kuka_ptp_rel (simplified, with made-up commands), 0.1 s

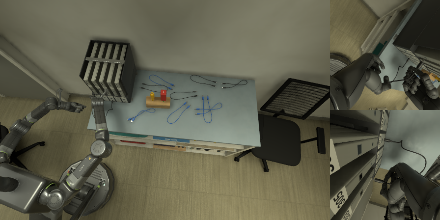R joints 105 23 -100 59 121 -57 132, 686 -29 143, 27 91 -30, 0 -31 -95, 0, tips 18 37 106, 19 52 107, 7 45 62, -10 43 56, -22 41 51. L joints 66 25 -47 88 70 -70 132, 610 0 105, 16 -96 -21, -33 -25 91, 12, tips 17 -28 107, 18 -66 108, 6 -44 75, -10 -40 66, -22 -39 60. Torso joints 194. Base. Camera 336 -721 1354, 34 11 -93, 32 -95 1

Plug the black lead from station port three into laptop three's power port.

R: PTP_REL {A1 -0.11, A2 -0.32, A3 0.09, A4 -0.63, A5 0.06, A6 -0.11, A7 -0.01}
L: GRIP(11.7)
